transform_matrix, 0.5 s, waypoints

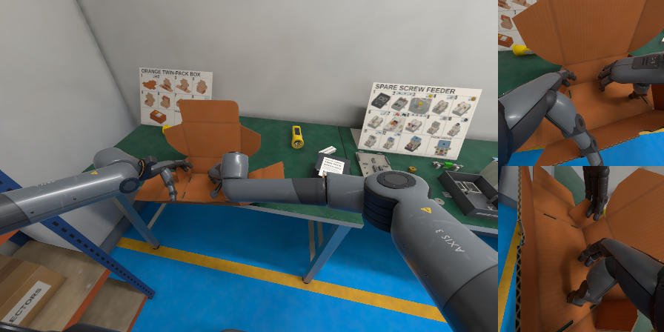R 575 184 820, 19 -10 -98, 59 81 3, 69, tips 15 3 123, 27 89 125, 6 88 125, -16 90 121. L 516 305 870, -3 -53 -85, -98 -15 13, 96, tips 17 37 107, 32 -130 106, 6 -129 109, -21 -137 99. Base. Head 9 43. Camera 128 11 1354, 72 12 -68, 16 -99 0
right matrix: -0.787 0.586 0.193 0.575 0.579 0.809 -0.099 0.184 -0.215 0.034 -0.976 0.820; gripper: 0.069; thumb: 0.015 0.003 0.123; index: 0.027 0.089 0.125; middle: 0.006 0.088 0.125; ring: -0.016 0.090 0.121
left matrix: 0.196 -0.980 -0.032 0.516 -0.835 -0.149 -0.529 0.305 0.514 0.131 -0.848 0.870; gripper: 0.096; thumb: 0.017 0.037 0.107; index: 0.032 -0.130 0.106; middle: 0.006 -0.129 0.109; ring: -0.021 -0.137 0.099
base: 0.000 0.000 0.000
head: 0.159 0.750

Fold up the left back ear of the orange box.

right matrix: -0.792 0.582 0.183 0.576 0.572 0.813 -0.110 0.183 -0.213 0.018 -0.977 0.806; gripper: 0.068; thumb: 0.016 0.005 0.123; index: 0.027 0.088 0.125; middle: 0.006 0.089 0.125; ring: -0.017 0.090 0.121
left matrix: 0.217 -0.975 -0.046 0.511 -0.825 -0.158 -0.543 0.305 0.522 0.156 -0.838 0.861; middle: 0.006 -0.135 0.105; ring: -0.018 -0.111 0.113
head: 0.162 0.749
